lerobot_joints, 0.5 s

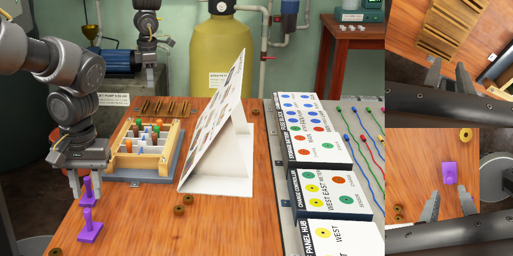R joints 90 57 -120 122 -64 -15 65, 383 -373 108, 0 0 -100, -100 6 0, 34. L joints 94 33 -122 109 -61 -6 -6, 471 250 121, 0 0 -100, 18 -98 0, 27. Torso joints 829. Base. Camera 603 -1092 624, 1 89 -45, 100 -2 -2
{"right_j1.pos": 89.9, "right_j2.pos": 56.9, "right_j3.pos": -120.1, "right_j4.pos": 121.7, "right_j5.pos": -63.9, "right_j6.pos": -15.5, "right_j7.pos": 64.8, "right_grip.pos": 31, "left_j1.pos": 94.2, "left_j2.pos": 32.7, "left_j3.pos": -121.8, "left_j4.pos": 109.0, "left_j5.pos": -60.6, "left_j6.pos": -6.0, "left_j7.pos": -6.1, "left_grip.pos": 25, "t1.pos": 829.2, "forward.pos": 0.0, "left.pos": 0.0, "turn_left.pos": 0.0}

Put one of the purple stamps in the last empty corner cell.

{"right_j1.pos": 88.4, "right_j2.pos": 58.4, "right_j3.pos": -120.5, "right_j4.pos": 120.9, "right_j5.pos": -62.6, "right_j6.pos": -16.5, "right_j7.pos": 62.2, "right_grip.pos": 31, "left_j1.pos": 94.2, "left_j2.pos": 32.8, "left_j3.pos": -121.8, "left_j4.pos": 109.0, "left_j5.pos": -60.6, "left_j6.pos": -5.9, "left_j7.pos": -6.2, "left_grip.pos": 25, "t1.pos": 829.2, "forward.pos": -0.2, "left.pos": 0.0, "turn_left.pos": 0.0}
